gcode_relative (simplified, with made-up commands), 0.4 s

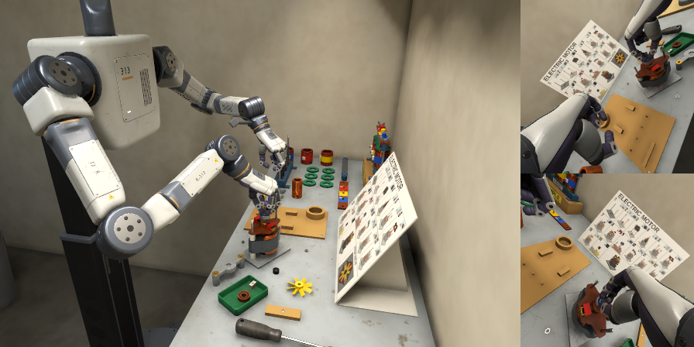R 463 26 149, 1 6 -100, 96 27 3, 2, tips 16 39 123, 23 55 124, 6 55 122, -10 41 62, -22 39 56. L 435 249 179, 0 0 -100, -87 50 0, 10, tips 17 -29 106, 17 -65 108, 6 -44 74, -10 -40 66, -22 -39 59. Base. Camera 668 -846 644, -22 89 -39, 97 24 -1

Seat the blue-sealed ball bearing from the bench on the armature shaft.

T1 G91 G1 X-0.9 Y0.7 Z-1.4 A-4.8 B-4.8 C0.2 S0.1
T1 M100 (thumb) -0.5 -1.4 0.0
T1 M100 (index) 0.4 0.7 0.4
T1 M100 (middle) -0.4 -0.1 0.2
T1 M100 (ring) 0.3 1.2 -3.5
T1 M100 (little) 0.2 2.0 -3.7
T2 G91 G1 X0.0 Y0.0 Z0.0 A0.0 B0.0 C0.0 S10.6
